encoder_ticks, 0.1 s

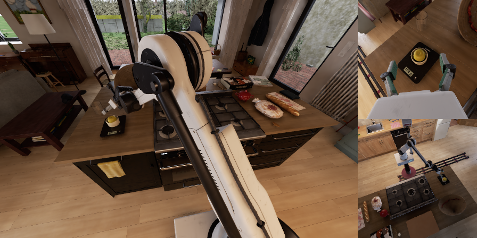R joints -30 43 126 22 45 150, 787 517 204, 48 58 -66, 78 -63 0, 110. Torso joints 411. Base. Head -10 42. Camera 62 186 694, 73 -13 -67, -17 -99 0
1704,2539,3486,2298,2559,3757,110,411,0,0,2048,1935,2526

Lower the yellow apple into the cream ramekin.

done
